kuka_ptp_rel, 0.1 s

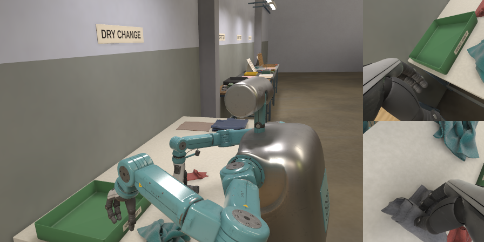R joints 81 24 -75 93 75 -94 -27, 482 -116 867, 3 -54 -84, -4 84 -54, 4, tips 15 43 124, 21 63 125, 4 62 125. L joints 88 115 -58 125 106 -67 2, 348 450 1060, -1 0 -100, -98 21 1, 50, tips 15 -15 125, 21 -79 125, 4 -79 125. Torso joints 248. Base. Camera -170 957 1539, 50 -82 -26, -86 -51 -5

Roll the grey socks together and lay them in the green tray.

R: PTP_REL {A1 0.58, A2 -3.51, A3 -2.06, A4 -2.87, A5 -1.48, A6 -1.66, A7 0.63}
R: GRIP(0.0)
L: GRIP(50.0)
